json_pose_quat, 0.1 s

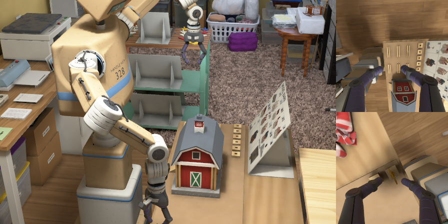R 316 -499 78, -2 2 -100, -87 50 3, 42, tips 0 -29 145, 0 29 146. L 353 323 359, 0 0 -100, 100 -1 0, 40, tips 0 28 146, 0 -28 146. Base. Camera 567 -1764 1181, -14 88 -46, 99 15 -1
{"right": {"position": [0.316, -0.499, 0.078], "rotation": [0.005, 0.501, -0.866, -0.012], "gripper": 0.042, "thumb": [0.000, -0.029, 0.145], "index": [0.000, 0.029, 0.146]}, "left": {"position": [0.353, 0.323, 0.359], "rotation": [0.002, -0.712, -0.702, 0.000], "gripper": 0.040, "thumb": [0.000, 0.028, 0.146], "index": [0.000, -0.028, 0.146]}, "base": [0.000, 0.000, 0.000]}

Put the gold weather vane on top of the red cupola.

{"right": {"position": [0.315, -0.499, 0.074], "rotation": [0.008, 0.500, -0.866, -0.006], "gripper": 0.040, "thumb": [0.000, -0.027, 0.146], "index": [0.000, 0.027, 0.146]}, "left": {"rotation": [0.002, -0.712, -0.702, 0.001], "thumb": [0.000, 0.029, 0.145]}, "base": [0.000, 0.000, -0.001]}
